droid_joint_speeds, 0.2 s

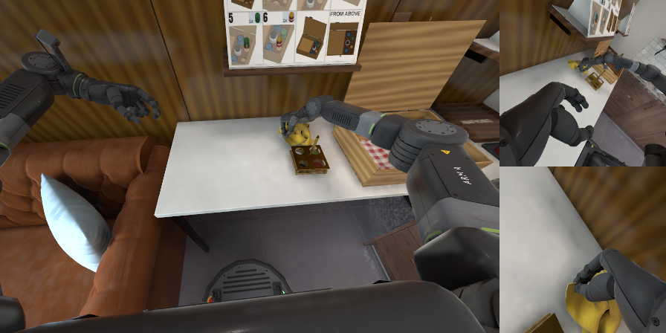R joints 82 35 -96 57 96 -38 -11, 657 -229 53, 0 0 -100, 86 50 0, 0, tips 15 38 125, 24 47 125, 7 51 126, -10 42 56, -22 42 51. L joints 84 49 -72 60 142 -91 2, 494 235 302, -67 -61 -43, -73 65 20, 34, tips 15 -22 124, 24 -71 125, 6 -71 125, -10 -41 66, -21 -39 60. Torso joints 300. Base. Camera 86 -7 583, 60 -6 -80, -9 -100 0

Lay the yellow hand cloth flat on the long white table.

[0.29, -0.11, -0.27, 0.47, -0.43, 0.00, 0.91, 1.00, 0.000, 0.000, 0.000, 0.000, 0.000, 0.000, 0.000, 0.000, 0.000, 0.000, 0.000, 0.000, 0.000, 0.000, 0.000, -0.01, 0.00, 0.00, -0.01, 0.00, 0.00, -0.01, 0.65, 0.000, 0.000, 0.000, 0.000, 0.000, 0.000, 0.000, 0.000, 0.000, 0.000, 0.000, 0.000, 0.000, 0.000, 0.000, 0.005, 0.000, 0.000, 0.00]
